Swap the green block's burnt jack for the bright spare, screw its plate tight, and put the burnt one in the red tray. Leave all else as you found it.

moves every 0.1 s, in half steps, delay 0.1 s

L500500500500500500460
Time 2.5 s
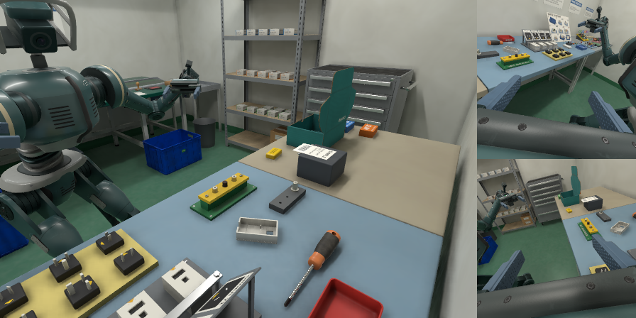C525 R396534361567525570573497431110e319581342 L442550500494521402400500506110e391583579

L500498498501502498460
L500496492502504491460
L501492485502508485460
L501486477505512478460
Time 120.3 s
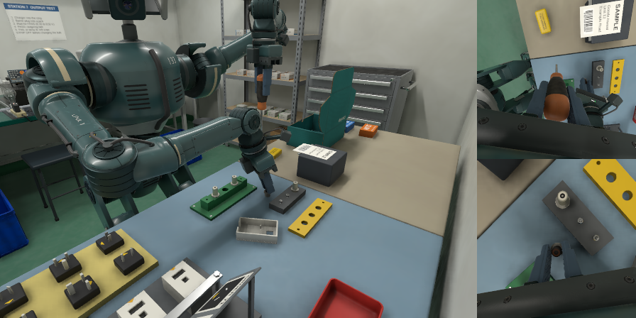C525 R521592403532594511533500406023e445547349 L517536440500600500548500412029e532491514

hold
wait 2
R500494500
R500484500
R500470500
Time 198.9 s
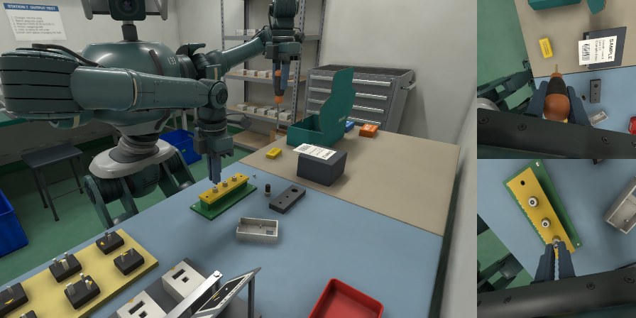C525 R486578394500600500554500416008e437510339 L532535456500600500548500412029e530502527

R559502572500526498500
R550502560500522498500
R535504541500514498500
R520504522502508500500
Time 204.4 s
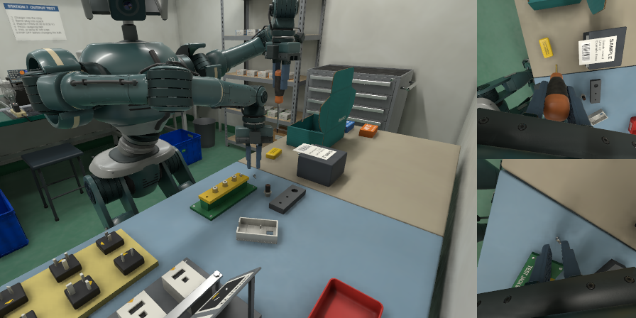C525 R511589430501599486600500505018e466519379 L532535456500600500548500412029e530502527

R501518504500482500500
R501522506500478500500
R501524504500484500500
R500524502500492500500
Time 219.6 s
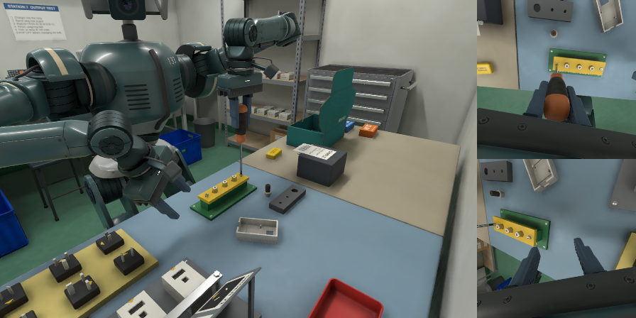C525 R469577366536587535474545415056e377530325 L501551413500600500419500441029e537492479

L500504500500610500500
L500504500500610500500e507522496
L500504500500610500500
L500504500500610500500
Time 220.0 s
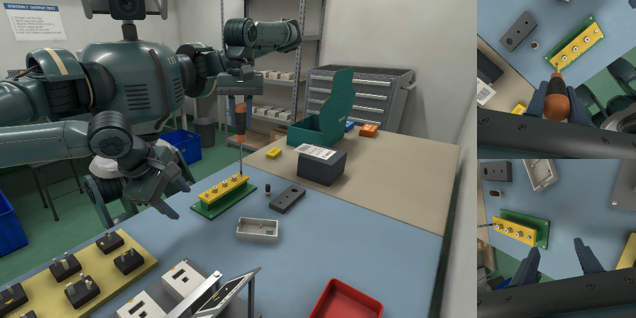C525 R469577366536587535474545415056e377530325 L501551413501600500402501518029e539497478

L500506500500610500500e505518495
L500506500500610502500
L500506502500610502500
L500506502500612502500
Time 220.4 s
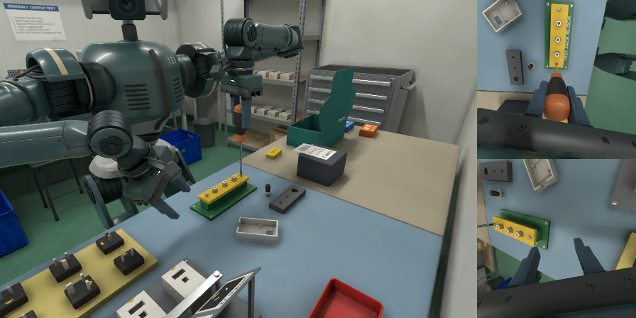C525 R469577366536587535474545415056e377530325 L501551413501600500446501584029e540501477

L500506502500610502500e506522499
L499506502500610500500
L499506502500610500500
L500506502502610501500e503516495
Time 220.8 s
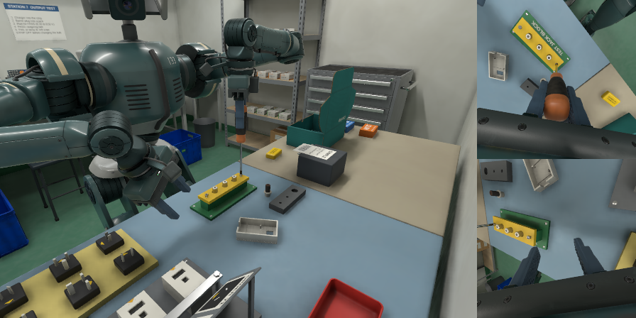C525 R469577366536587535474545415056e377530325 L501551413501600499524501597029e541506476

L500506502502610501500
L500506502502610500500
L500504502502600500500
L500496502502550501500
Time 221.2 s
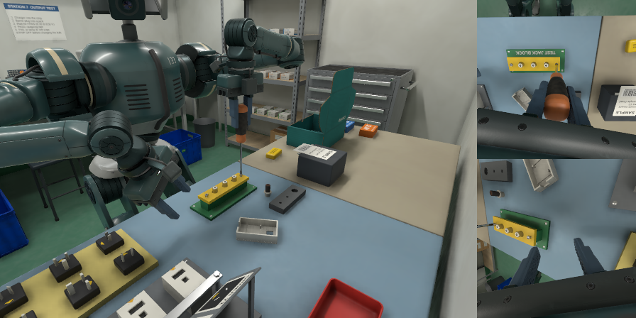C525 R469577366536587535474545415056e377530325 L501551413500600499582501558029e542509475

L500486502502492501500
R500500500 L499486502502442500500
L498494500502412500500e497478505
L500500500502400500500
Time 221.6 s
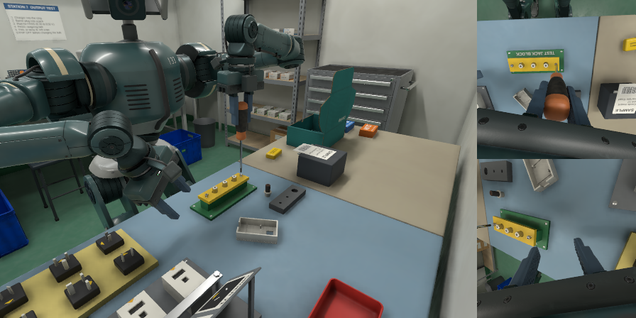C525 R469577366536587535474545415056e377530325 L501549413500600500578500563029e542509475

L500498500500398500500
L498498499500398500500
L500500498500396500500e496478507
L500500498500396500500
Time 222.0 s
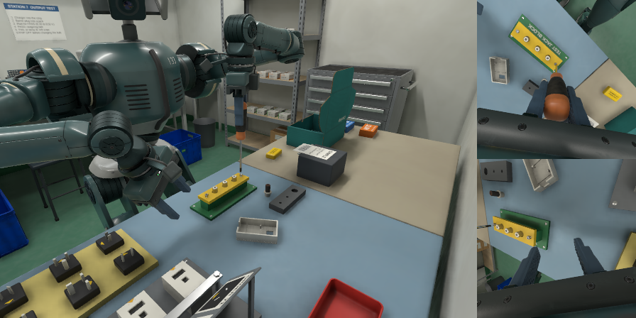C525 R469577366536587535474545415056e377530325 L501549413500600500522500598029e541505476

L500498500500398500500
L500498500500398500500
L500500500500396500500e496480507
L500500500500398500500
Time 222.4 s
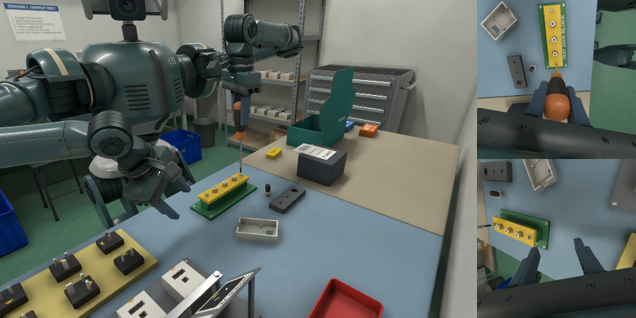C525 R469577366536587535474545415056e377530325 L501549413500600500440500580029e540501477

L500500500500398500500
L500500500500396500500e494478508
L500500500500396500500
L500498500500398500500
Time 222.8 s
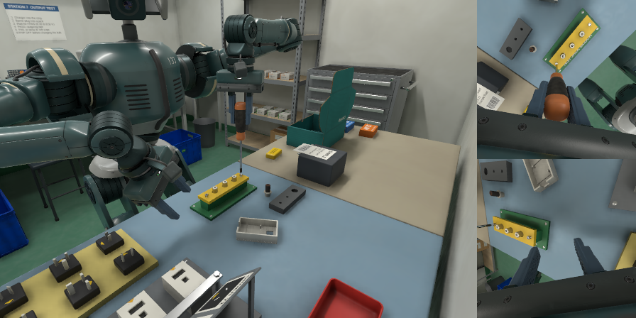C525 R469577366536587535474545415056e377530325 L501549413500600500403500525029e539497478

L500498500500398502500e491478506
L500500500500398502500
L500500500502396500500
L500500498502398500500
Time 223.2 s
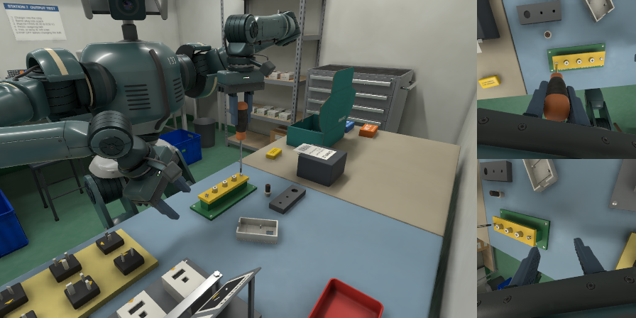C525 R469577366536587535474545415056e377530325 L501549413500600500418500442029e537492479

L500500498500398500500e487472505
L500500500500398500500
L500500502500396500500
L500500500500396500500
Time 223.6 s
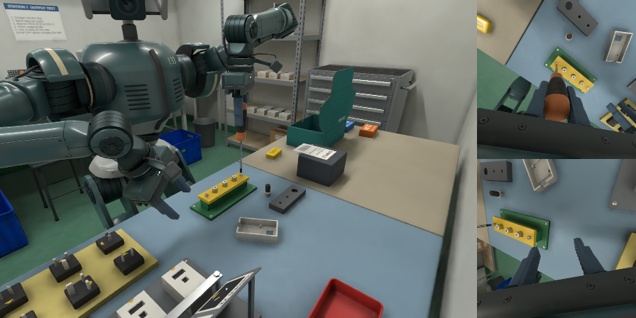C525 R469577366536587535474545415056e377530325 L501549413500600500482500402029e535486480

L500500500500402502500
L500502500502426501500
L500504500500454500500
L500510500500480500500
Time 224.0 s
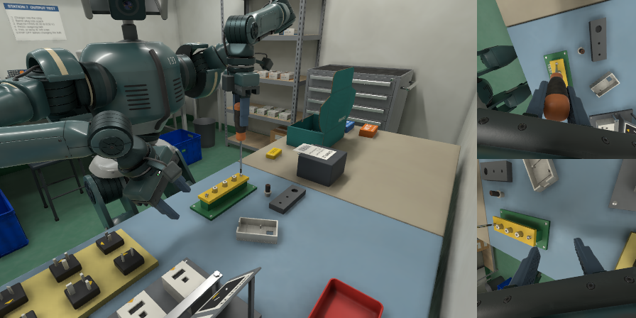C525 R469577366536587535474545415056e377530325 L501549413500600500539500408029e532482481

L500512500500494500500
L500508500
hold
hold
L500504500500546500500e503508497
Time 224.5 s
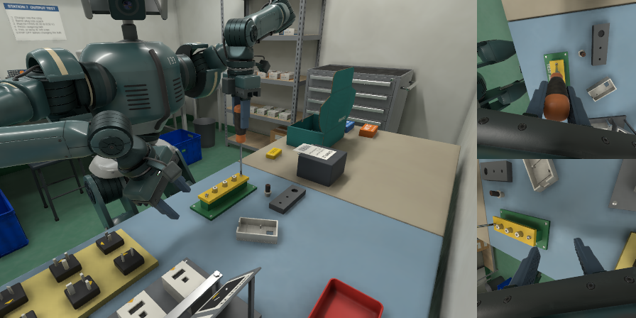C525 R469577366536587535474545415056e377530325 L501551413500600500548500412029e532482481

L500504500500592500500
L502504500500608500500
L502504500500610500500
L500504500500612500500e514524497
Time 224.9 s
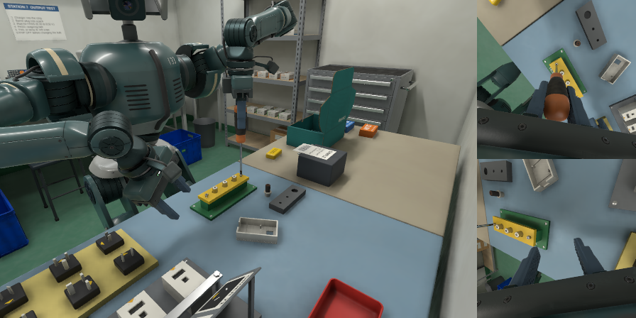C525 R469577366536587535474545415056e377530325 L501551413500600500498500400029e534486480

L500504500500610500500
L500504502498610500500
L500504502498610500500
L500506500500612500500e512524499
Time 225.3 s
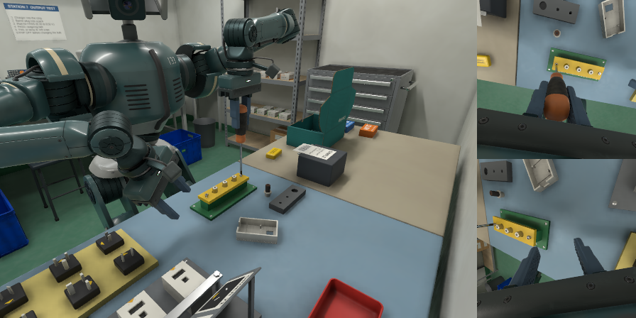C525 R469577366536587535474545415056e377530325 L501551413500600500426500433029e537491479

L500506500500612500500
L500506500500612500500
L500506500500612500500e507520496
L500506500500612502500
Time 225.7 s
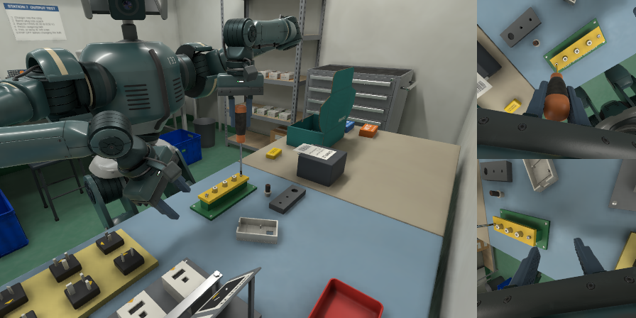C525 R469577366536587535474545415056e377530325 L501551413501600500400501508029e539496478

L500506502500610502500
L500506502500610502500
L500506502500610502500e508524498
L500506502500610502500
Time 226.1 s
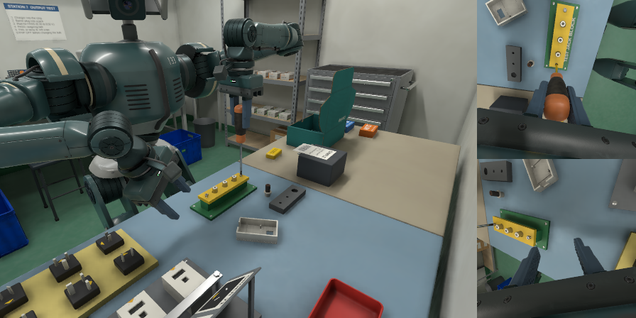C525 R469577366536587535474545415056e377530325 L501551413501600500430501571029e540500477

L500506502500612502500
L500506502500612502500e506522499
L500506502500612502500
L500506502500610500500
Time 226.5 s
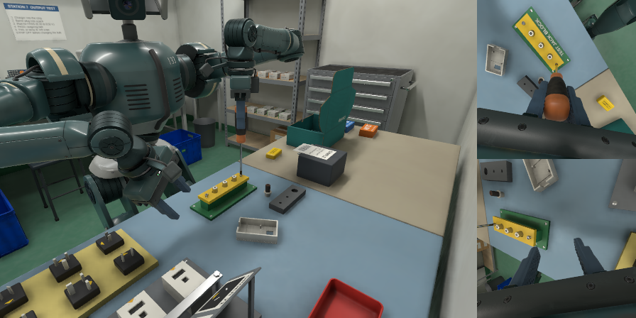C525 R469577366536587535474545415056e377530325 L501551413500600499514501599029e541504476

L500506502502610500500e502516493
L500506502502610500500
L500504502502602500500
L500496502502550501500
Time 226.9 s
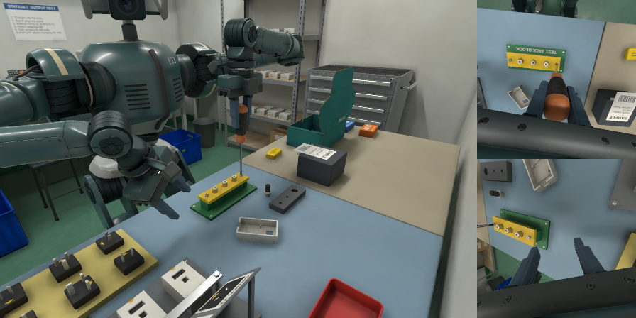C525 R469577366536587535474545415056e377530325 L501551413500600499581500558029e542508476

L500488502502490501500
L499486502502442501500
L500492500502412500500e498478507
L500498500500400500500e496476507
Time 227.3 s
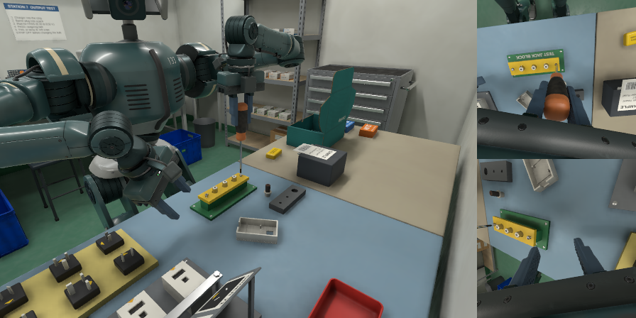C525 R469577366536587535474545415056e377530325 L501549413500600500583500556029e542508475

L500500500500398500500
L500500500500398500500
L500500500500398500500
L500500498500398500500e493476506
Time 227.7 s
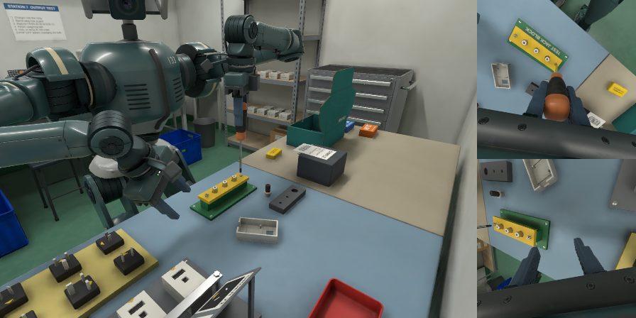C525 R469577366536587535474545415056e377530325 L501549413500600500522500598029e541504476

L500500498500396500500
L500498500500396500500
L500498500500398500500
L500500500500398502500
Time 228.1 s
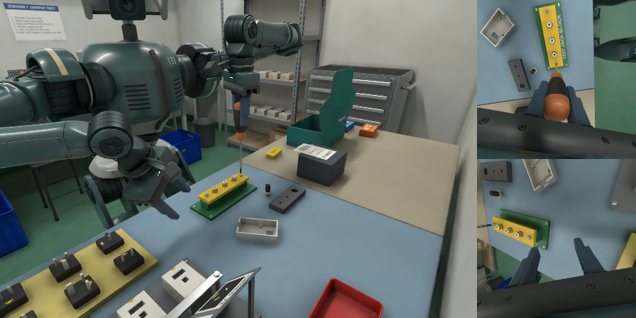C525 R469577366536587535474545415056e377530325 L501549413500600500447500585029e540499477

L500500498500398502500e493478504
L500498500502396500500
L500498500502398500500
L500500500500398500500
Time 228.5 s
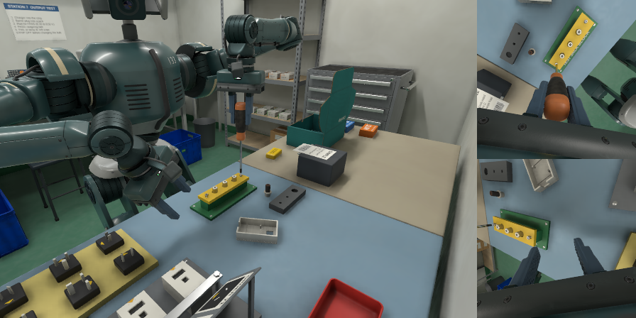C525 R469577366536587535474545415056e377530325 L501549413500600500403500525029e538495478

L500500500500396500500e489476507
L500500500500398500500
L500500498500398500500
L500500500502398500500
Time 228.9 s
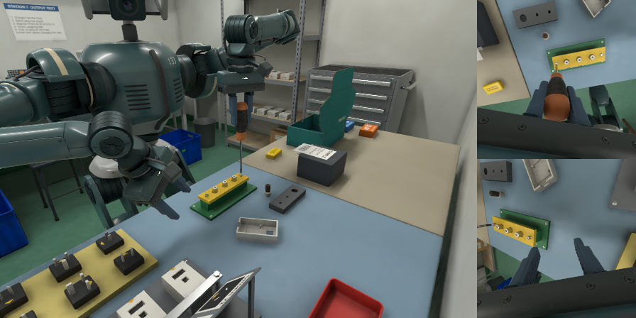C525 R469577366536587535474545415056e377530325 L501549413500600500413500450029e536490480

L500500500500396500500e486472503
L500500500500396500500
L500500500500398502500
L500500500500398502500
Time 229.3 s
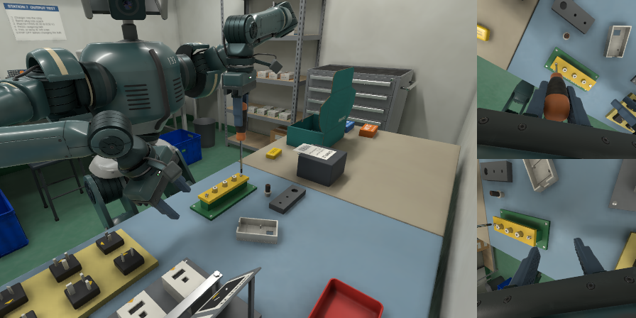C525 R469577366536587535474545415056e377530325 L501549413500600500473500404029e534485480

L500500500502402500500e482472502
L500502500500426500500
L500504500500454500500
L500508502500478500500
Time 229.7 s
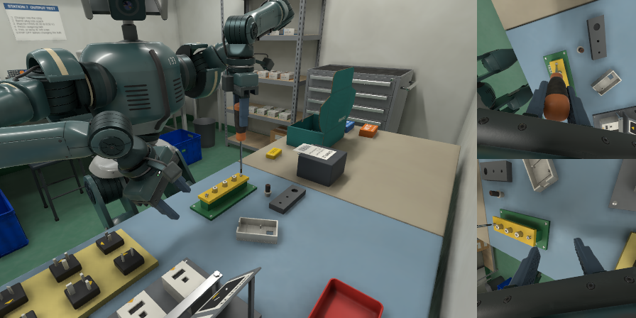C525 R469577366536587535474545415056e377530325 L501550413500600500539500408029e531480481

L500512500
hold
L500504500
hold
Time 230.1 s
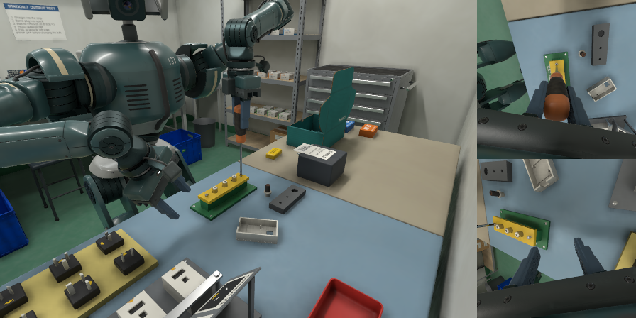C525 R469577366536587535474545415056e377530325 L501551413500600500548500412029e531480481

hold
L502504500500546500500
L502504500500592500500
L502504500500608500500e517526496
L500504500500610500500
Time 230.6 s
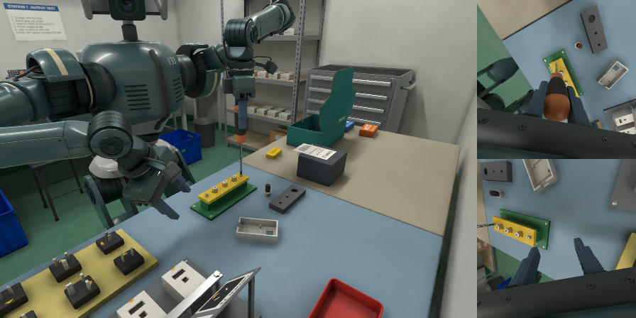C525 R469577366536587535474545415056e377530325 L501551413500600500508500400029e532483480

L500506500500612500500
L500506500500612500500
L500506502498610500500e512526499
L500506502498610500500
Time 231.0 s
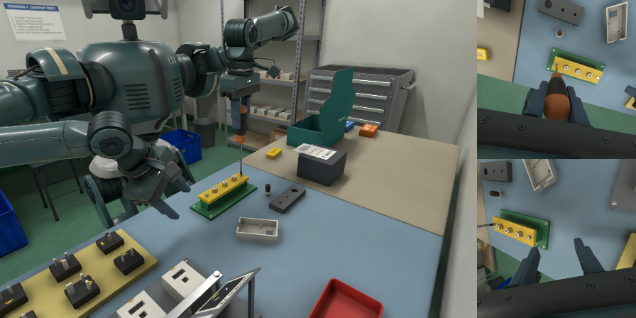C525 R469577366536587535474545415056e377530325 L501551413500600501433501426029e536488479

L500506500500612500500
L500506500500612500500
L500506500500610500500e510524498
L500506502498610500500
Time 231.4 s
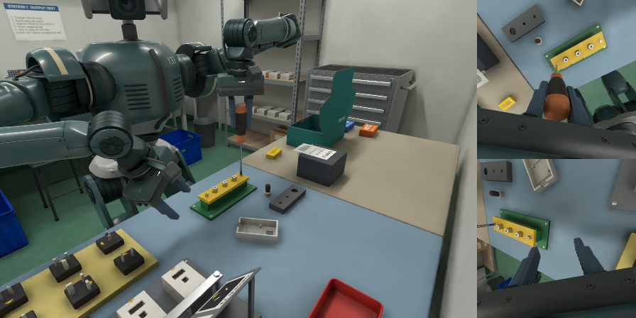C525 R469577366536587535474545415056e377530325 L501551413501600500400501498029e538494478

L500506500500612500500
L500506500500612502500e507522496
L500506500500612502500
L500506502500610500500
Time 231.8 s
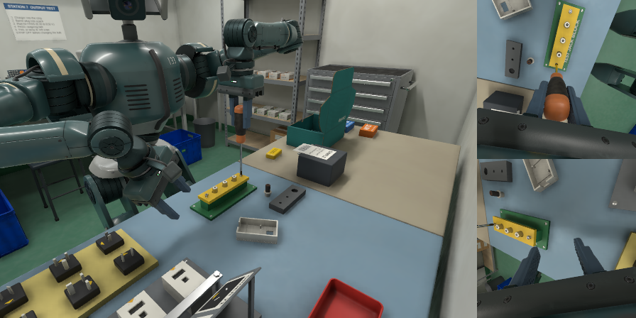C525 R469577366536587535474545415056e377530325 L501551413501600500423501564029e539498478

L500506502500610500500
L500506502500612502500e506520499
L500506502500612502500
L500506502500610502500
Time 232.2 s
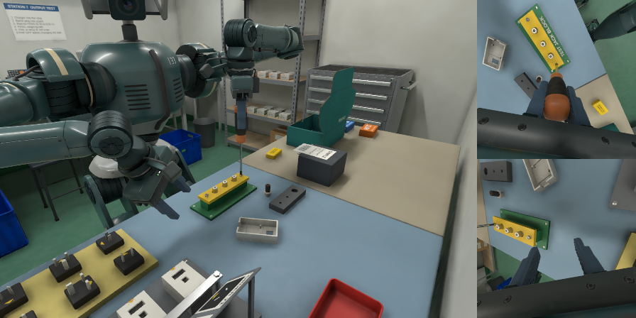C525 R469577366536587535474545415056e377530325 L501551413501600499504501600029e541502477

L500506502502612500500
L500506502502612500500e502516493
L500506502502612500500
L500504502502600501500
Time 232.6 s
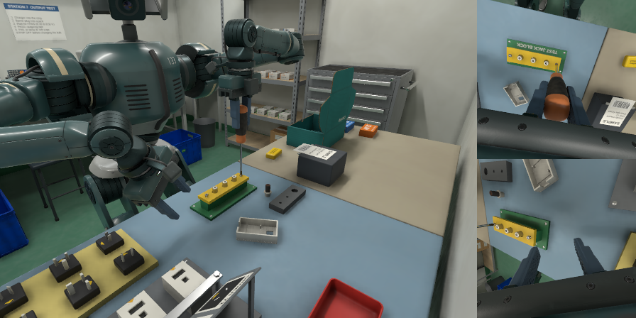C525 R469577366536587535474545415056e377530325 L501551413500600499575500566029e541506476

L500496502502550501500
L500488502502492501500
L499486502502442500500
L500492500502412500500e498478507
